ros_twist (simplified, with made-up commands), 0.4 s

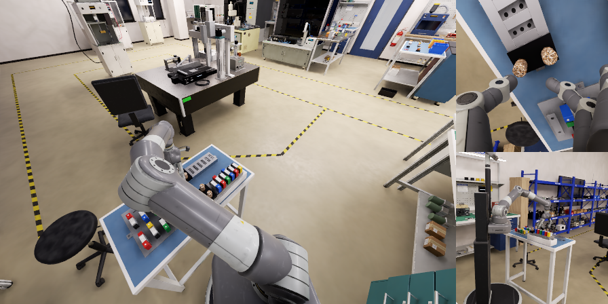R 604 365 102, 1 0 -100, -98 -19 -1, 45, tips 0 -36 176, 30 109 170, 0 33 178, -30 109 169. Base. Camera 21 145 809, 69 -10 -72, -14 -99 0

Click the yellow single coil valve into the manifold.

twist: {linear: {x: -0.269, y: 0.086, z: 0.025}, angular: {x: 0.05, y: -0.13, z: 0.47}}
gripper: {position: 0.081}
thumb: {thumb_x: 0.000, thumb_y: -0.008, thumb_z: 0.003}
index: {index_x: 0.000, index_y: 0.016, index_z: -0.013}
middle: {middle_x: 0.000, middle_y: 0.018, middle_z: 0.000}
ring: {ring_x: 0.000, ring_y: 0.015, ring_z: -0.014}
cmd_vel: {linear: {x: 0.000, y: 0.000}, angular: {z: 0.000}}
